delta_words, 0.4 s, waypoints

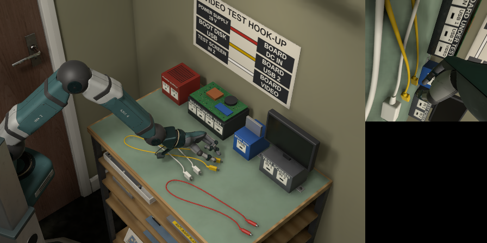R 109 1345 1215, 75 49 -45, 51 1 86, 8, tips 15 30 124, 15 63 125, 6 44 74. Base. Camera 1382, 0 70 72, 100 0 0

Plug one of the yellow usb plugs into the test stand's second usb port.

R right 2 down 23 away 9 ccw 1 open 1t500499501i499500500m500500500 B500500500
